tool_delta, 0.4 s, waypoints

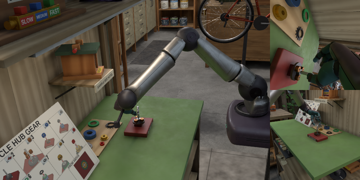R -65 659 1240, 46 68 57, -78 0 62, 20, tips 15 23 125, 15 71 126, 6 44 74, -10 40 66, -21 39 59. Base. Camera 770, -3 40 91, 100 7 0

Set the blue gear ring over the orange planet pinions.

R499500497500500500501t500499500i500502500m499500502r500500500l500500500 B500500500
